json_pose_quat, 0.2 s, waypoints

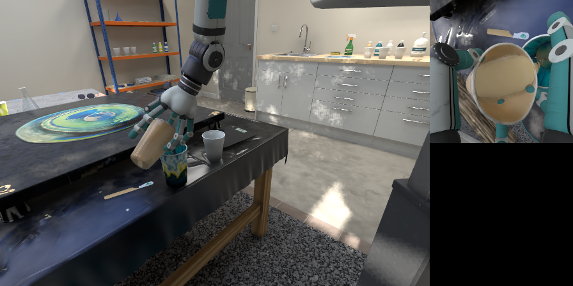R 415 -408 186, 55 9 -83, -79 38 -48, 80, tips 0 -48 146, 89 -29 145, 28 39 146, -27 40 146, -89 -29 145. Camera 271 168 433, -1 -90 -43, -100 2 -3
{"arm": {"position": [0.415, -0.408, 0.186], "rotation": [0.262, -0.543, 0.788, -0.126], "gripper": 0.080, "thumb": [0.000, -0.048, 0.146], "index": [0.089, -0.029, 0.145], "middle": [0.028, 0.039, 0.146], "ring": [-0.027, 0.040, 0.146], "little": [-0.089, -0.029, 0.145]}}

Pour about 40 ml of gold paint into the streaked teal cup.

{"arm": {"position": [0.415, -0.408, 0.187], "rotation": [0.259, -0.544, 0.788, -0.129], "gripper": 0.066, "thumb": [0.000, -0.023, 0.139], "index": [0.090, -0.029, 0.145], "middle": [0.015, 0.021, 0.140], "ring": [-0.014, 0.020, 0.140]}}
